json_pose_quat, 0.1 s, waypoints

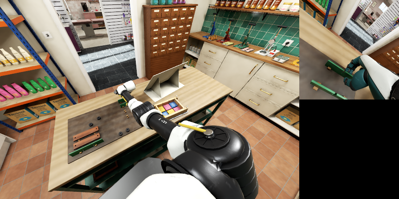R 686 -314 45, 0 0 -100, 98 -18 0, 16, tips 15 32 124, 24 63 125, 6 62 125, -10 40 67, -22 39 60. Base. Head -40 46. Camera 57 -56 693, 53 -45 -72, -64 -77 0
{"arm": {"position": [0.686, -0.314, 0.045], "rotation": [0.002, -0.770, -0.638, -0.001], "gripper": 0.016, "thumb": [0.015, 0.032, 0.124], "index": [0.024, 0.063, 0.125], "middle": [0.006, 0.062, 0.125], "ring": [-0.010, 0.040, 0.067], "little": [-0.022, 0.039, 0.060]}, "base": [0.000, 0.000, 0.000], "head": [-0.698, 0.799]}

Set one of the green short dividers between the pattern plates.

{"arm": {"position": [0.686, -0.315, 0.045], "gripper": 0.007, "thumb": [0.015, 0.036, 0.124], "index": [0.024, 0.058, 0.125], "middle": [0.006, 0.057, 0.125], "ring": [-0.010, 0.040, 0.065], "little": [-0.021, 0.039, 0.060]}, "base": [0.000, 0.000, 0.001], "head": [-0.686, 0.794]}
